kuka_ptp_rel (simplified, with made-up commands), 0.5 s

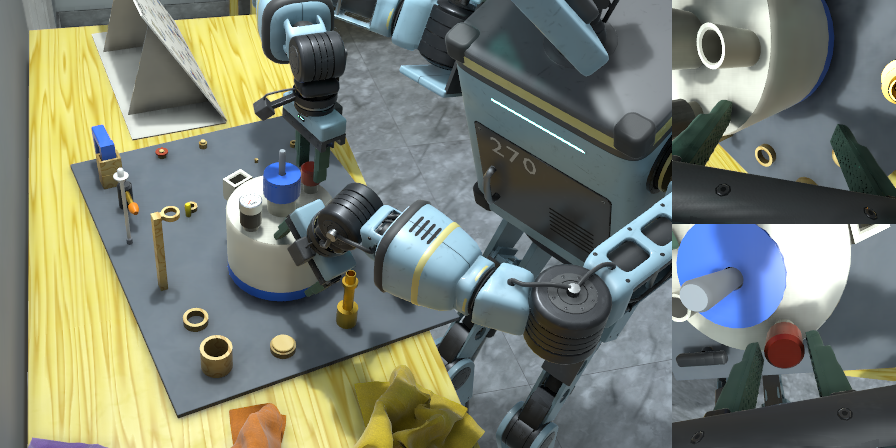R joints 132 70 -101 138 -80 90 75, 335 -283 1012, 0 0 -100, -14 -99 0, 40. L joints 104 2 -87 82 89 -60 73, 455 -178 948, -4 -54 -84, 8 84 -54, 90. Torso joints 438. Base. Camera 1127 541 1911, -54 -52 -67, -73 68 6

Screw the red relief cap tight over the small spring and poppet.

R: PTP_REL {A1 -1.07, A2 0.40, A3 1.93, A4 0.19, A5 0.27, A6 0.65, A7 -59.69}
L: PTP_REL {A1 0.73, A2 0.06, A3 -0.17, A4 0.28, A5 0.33, A6 0.10, A7 0.27}
L: GRIP(90.0)
SET_torso({t1 -2.1})
